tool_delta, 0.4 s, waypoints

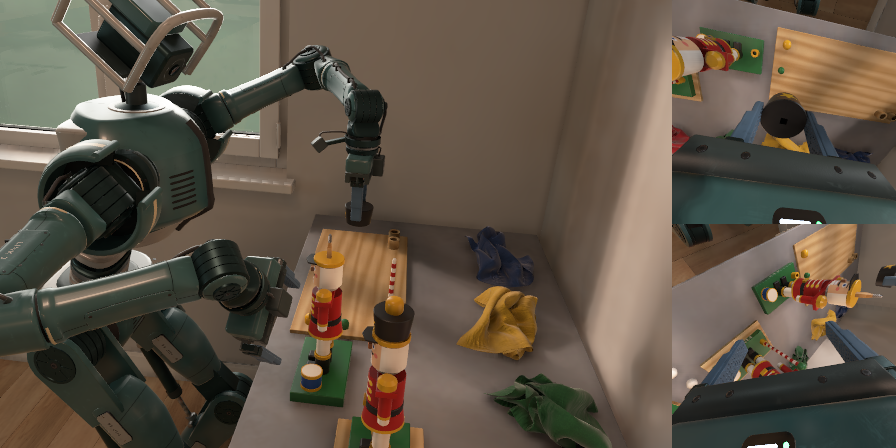R -55 523 789, 33 73 60, 18 -67 72, 110. L 70 481 1142, 1 100 0, 17 0 99, 56. Base. Camera 1501, 2 41 91, 100 -5 0

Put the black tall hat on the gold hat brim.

R500500500 L528351437500500496490 B500500500
